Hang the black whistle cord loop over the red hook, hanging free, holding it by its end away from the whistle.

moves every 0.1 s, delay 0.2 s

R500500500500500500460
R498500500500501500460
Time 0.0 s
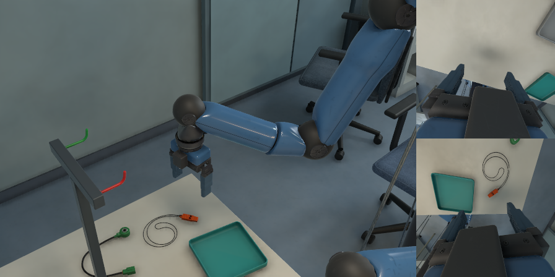C538 R489712472500600500427500569094e565678475 L555712359500600500428500569094e628669386

R496500501500504500460
R491503502500508500460
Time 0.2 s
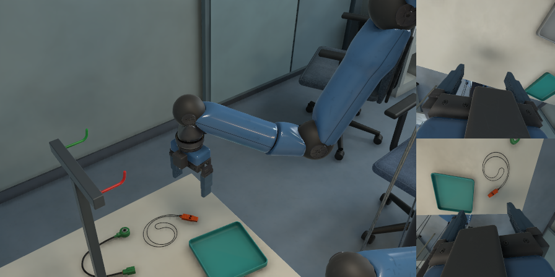C538 R489712472500600500428500569093e565678475 L555712359500600500428500569094e628669386

R484506503500512500460
R477512503500517500460
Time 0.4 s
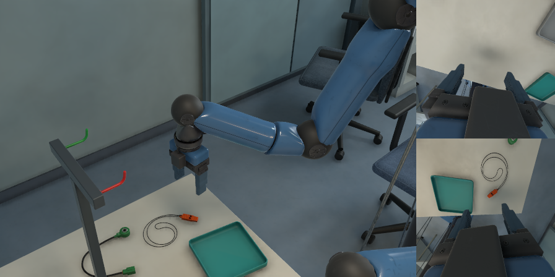C538 R487712472500600500431500572064e564677475 L555712359500600500428500569094e628669386

R472518504500522500467
R469524505500525500500
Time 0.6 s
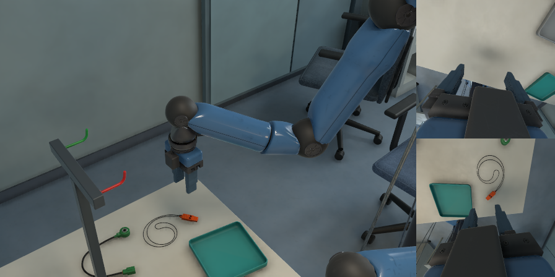C538 R483714472500600500439500579035e561676475 L555712359500600500428500569094e628669386

R468528505500525501500
R472528504500522501500
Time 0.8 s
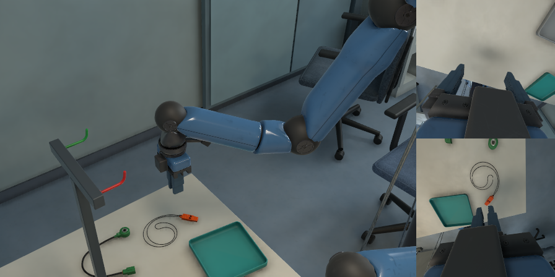C538 R477719473501600500454500589009e557674475 L555712359500600500428500569094e628669386

R477524504500519501500
R483518503500514501500
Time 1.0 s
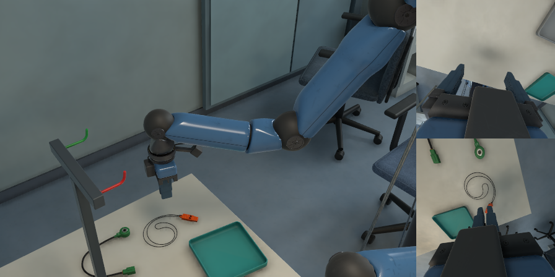C538 R470726474501600500471500596009e551671476 L555712359500600500428500569094e628669386

R490512502500509501500
R495506501
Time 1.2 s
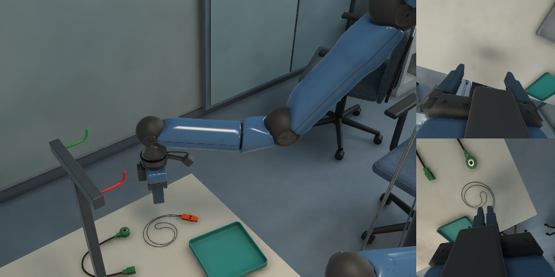C538 R465731475501600500484500599009e546668476 L555712359500600500428500569094e628669386

hold
hold
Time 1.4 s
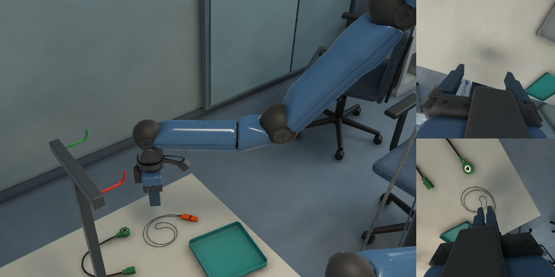C538 R463733476500600500489500599009e543667476 L555712359500600500428500569094e628669386

R500499500500500500500
hold
R500500500
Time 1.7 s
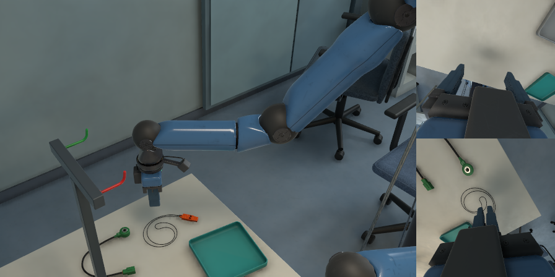C538 R463733476500600500490500599009e543666476 L555712359500600500428500569094e628669386

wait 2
R501501500
R502507500500501500500
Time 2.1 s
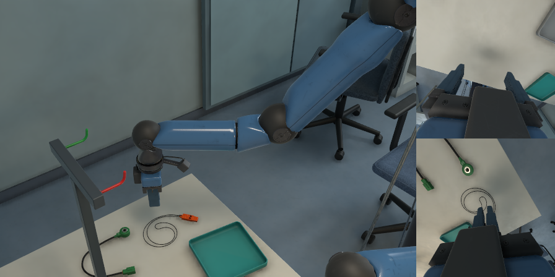C538 R463733476500600500490500599009e542666476 L555712359500600500428500569094e628669386

R503516500
R506526501500502500500
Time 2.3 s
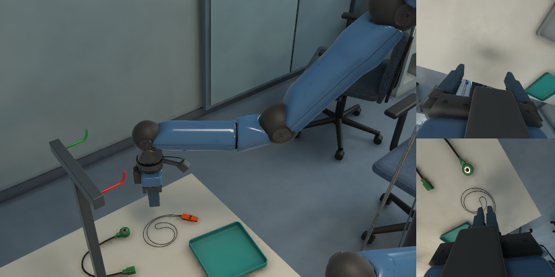C538 R463734476500600500490500599009e543666476 L555712359500600500428500569094e628669386

R508532501
R507531501500502501500
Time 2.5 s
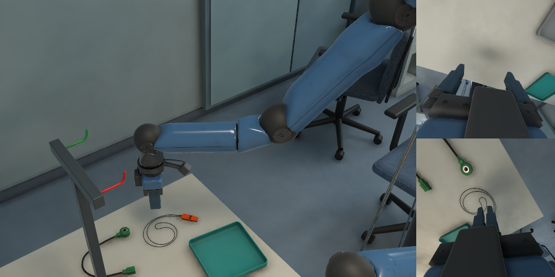C538 R464737476500600500490500600009e543666476 L555712359500600500428500569094e628669386

R505525501
R502516500
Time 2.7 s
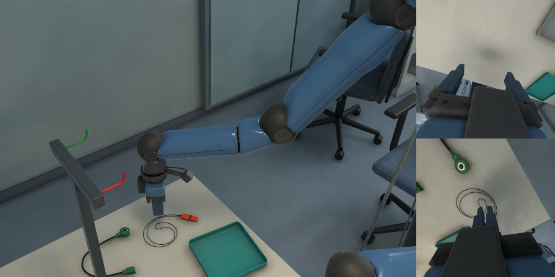C538 R466744476500600500492500600009e543667476 L555712359500600500428500569094e628669386

R500507500500500500500
R500502500
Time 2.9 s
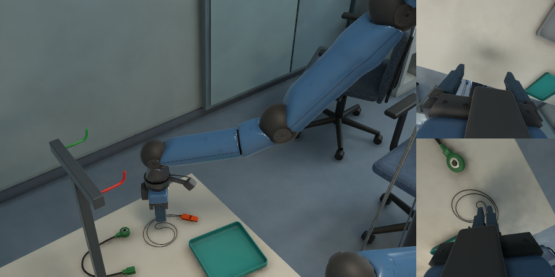C538 R467750476500600500493500600009e543666476 L555712359500600500428500569094e628669386

hold
hold
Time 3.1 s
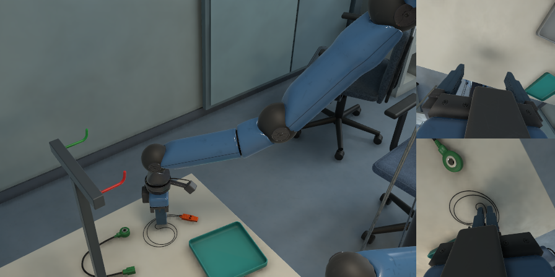C538 R467752476500600500493500600009e542666476 L555712359500600500428500569094e628669386

hold
R500500500
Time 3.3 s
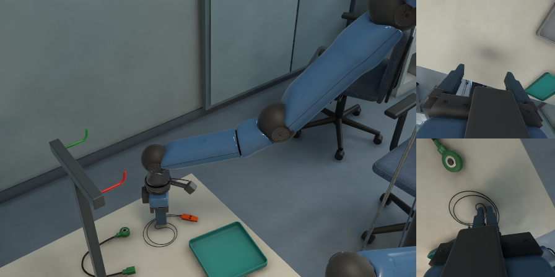C538 R467752476500600500493500600009e542666476 L555712359500600500428500569094e628669386

R500502500
R500504500
R500504500
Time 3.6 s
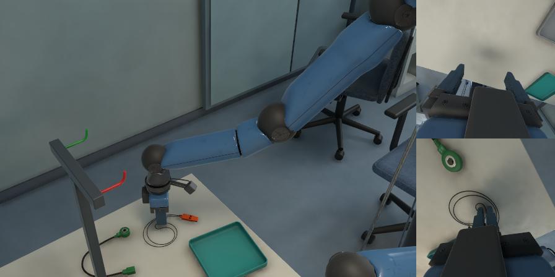C538 R467753476500600500493500600009e542666476 L555712359500600500428500569094e628669386

R500504500
R501504500
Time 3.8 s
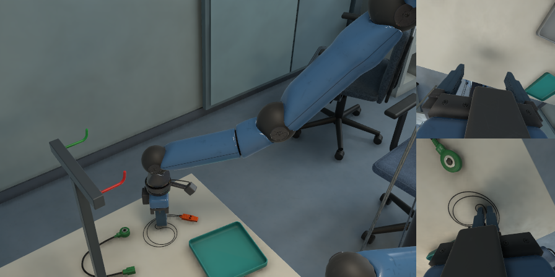C538 R467754476500600500493500600009e541665476 L555712359500600500428500569094e628669386

R500504500
R500500500
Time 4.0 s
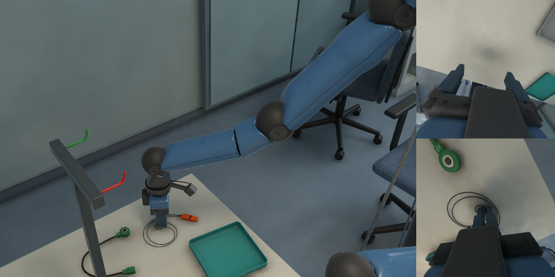C538 R467754476500600500493500600009e541665476 L555712359500600500428500569094e628669386

hold
R499500500
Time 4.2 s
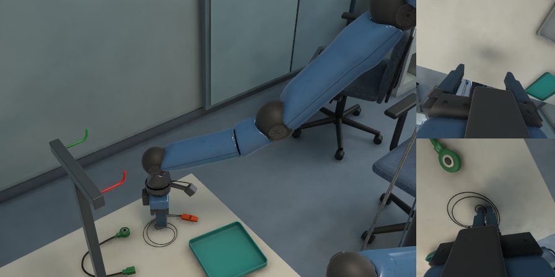C538 R467754476500600500493500600009e540664476 L555712359500600500428500569094e628669386

hold
hold
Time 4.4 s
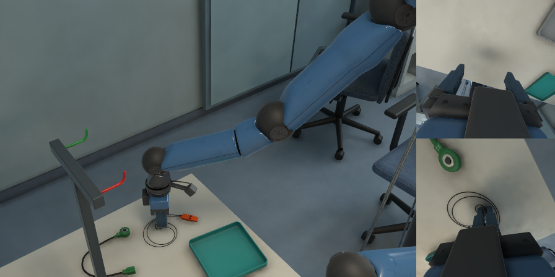C538 R467754476500600500493500600009e540665476 L555712359500600500428500569094e628669386

hold
R500500500500500500491
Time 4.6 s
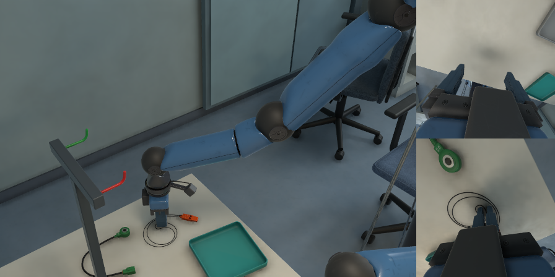C538 R467754476500600500493500600009e541665476 L555712359500600500428500569094e628669386

R500500500
hold
hold
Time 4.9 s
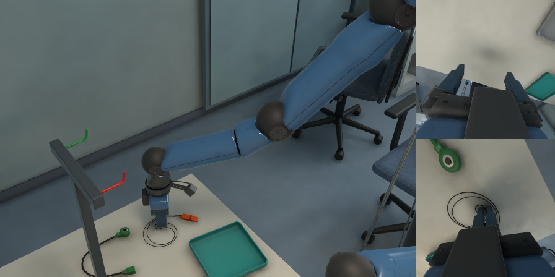C538 R467754476500600500493500600009e540665476 L555712359500600500428500569094e628669386

hold
hold
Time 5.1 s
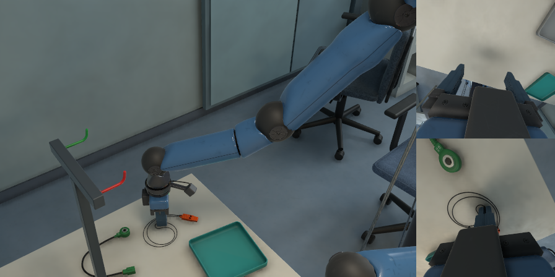C538 R467754476500600500493500600000e540665476 L555712359500600500428500569094e628669386

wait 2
R500494500
R500487500499499501500
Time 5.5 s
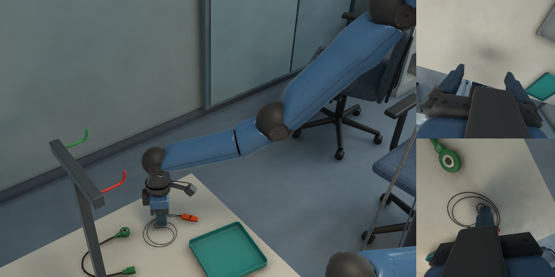C538 R467754476500600500493500600000e540665476 L555712359500600500428500569094e628669386

R501476500499500503500
R503466501500501506500
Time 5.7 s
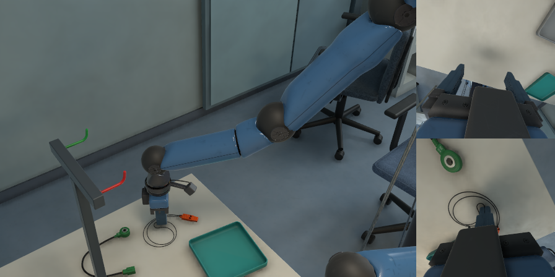C538 R466753476500600500493500600000e541665476 L555712359500600500428500569094e628669386

R505456501500501509500
R506450501499502511500
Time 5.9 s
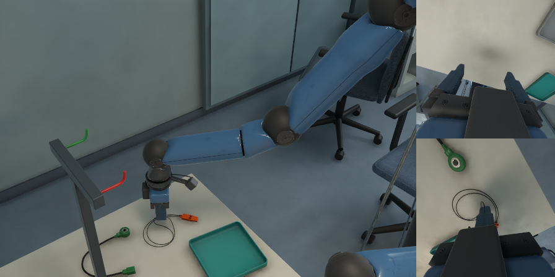C538 R467747476496600499493500600000e545668476 L554712359500600500428500569094e628669386

R506445501499504514500
R507441502498506516500
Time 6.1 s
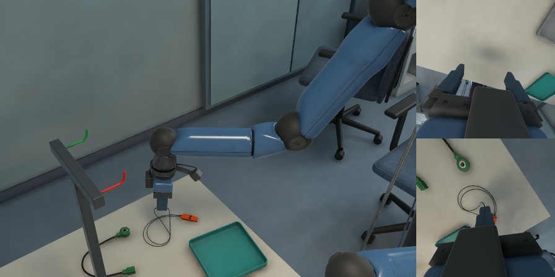C538 R468736476489599499494500600000e553672476 L555712359500600500428500569094e628669386

R507438502496507516500
R506437501494507517500
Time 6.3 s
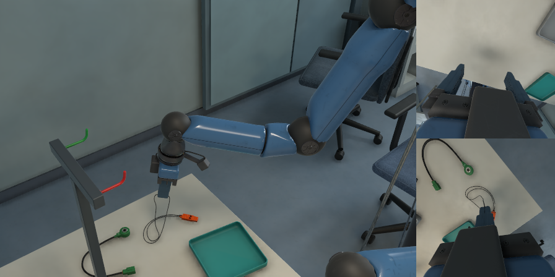C538 R469724476477597499498501600000e560676476 L555712359500600500428500569094e628669386

R506437501492508517500
R506437502491508516500
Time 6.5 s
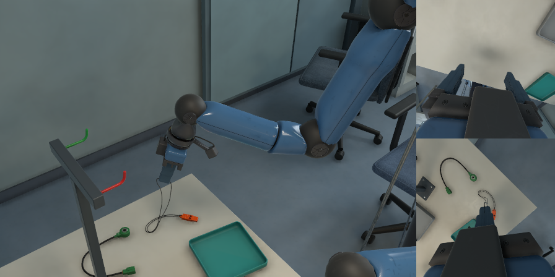C538 R471710477465593497503504600000e567678477 L555712359500600500428500569094e628669386

R506437502489507516500
R506437501488507516500
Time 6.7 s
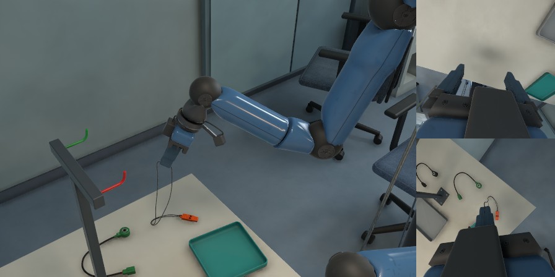C538 R472696477453588494508511599000e571680477 L555712359500600500428500569094e628669386

R505437501487507516500
R503437501486506516500
